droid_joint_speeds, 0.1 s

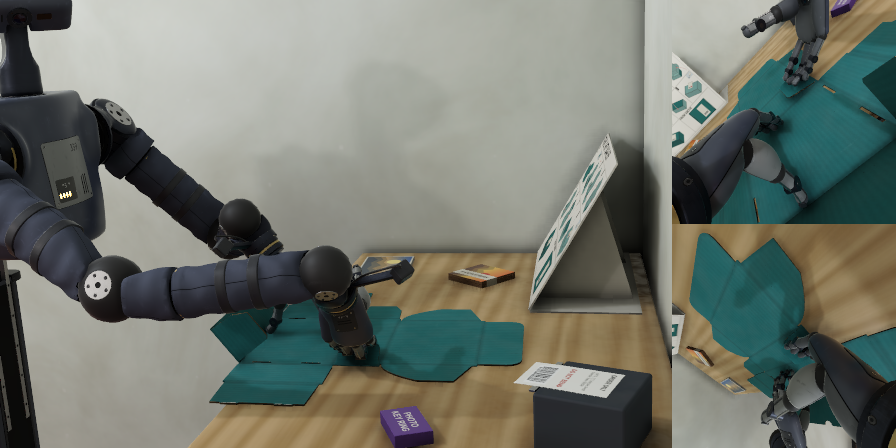R joints 55 12 -20 46 75 -92 89, 652 -76 84, -13 99 -4, 11 -3 -99, 96, tips 15 -12 123, 21 106 124, 4 107 125, -13 107 122, -28 104 102. L joints 40 18 -58 106 12 -87 53, 524 12 14, 5 -1 -100, -99 14 -5, 96, tips 15 17 120, 21 -105 124, 4 -105 125, -13 -107 122, -28 -104 102. Torso joints 666. Base. Camera 975 -1390 510, -26 94 -21, 97 25 -6

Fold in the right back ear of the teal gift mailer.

[-0.11, 0.31, 0.11, 0.36, 0.06, -0.08, -0.40, 0.00, 0.000, 0.000, 0.000, 0.000, 0.000, 0.000, 0.000, 0.000, 0.000, 0.000, 0.000, 0.000, 0.000, 0.000, 0.000, 0.00, 0.01, 0.01, -0.01, 0.01, 0.02, -0.01, 0.00, 0.000, 0.000, 0.000, 0.000, 0.000, 0.000, 0.000, 0.000, 0.000, 0.000, 0.000, 0.000, 0.000, 0.000, 0.000, 0.000, 0.000, 0.000, 0.00]
